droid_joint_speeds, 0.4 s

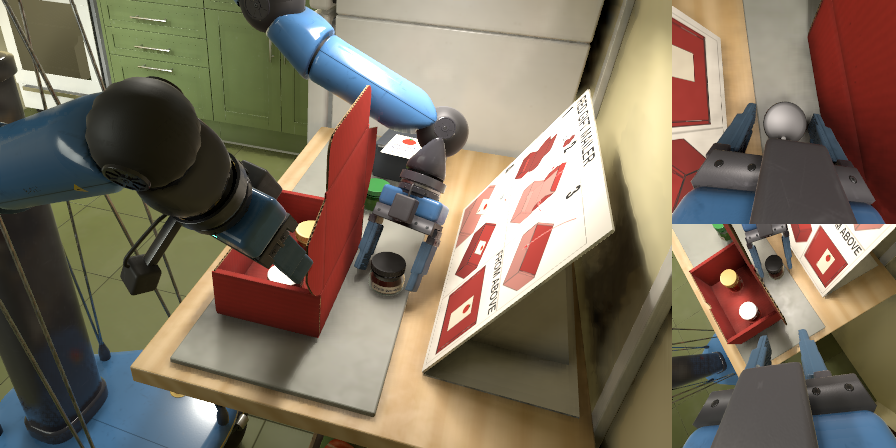R joints 11 8 106 37 -105 -69, 507 -164 203, 19 56 -81, 95 -32 0, 41. L joints -3 36 32 36 -78 -111, 575 62 37, -14 -57 -81, -97 23 0, 77. Torso joints 795. Base. Camera 703 -573 547, -26 79 -56, 94 34 4

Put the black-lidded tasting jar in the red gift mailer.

[0.00, 0.00, 0.00, 0.00, 0.00, 0.00, 0.56, 0.00, 0.01, -0.03, 0.00, 0.01, -0.01, 0.58, 0.000, 0.000, 0.000, 0.000]
